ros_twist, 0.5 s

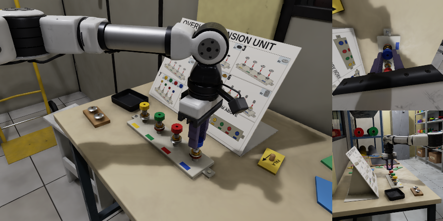R 799 -69 78, 0 0 -100, -97 -24 0, 26. Camera 478 -341 417, 54 65 -54, 78 -62 3

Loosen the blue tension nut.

twist: {linear: {x: 0.000, y: 0.001, z: 0.000}, angular: {x: -0.01, y: 0.00, z: 0.06}}
gripper: {position: 0.037}
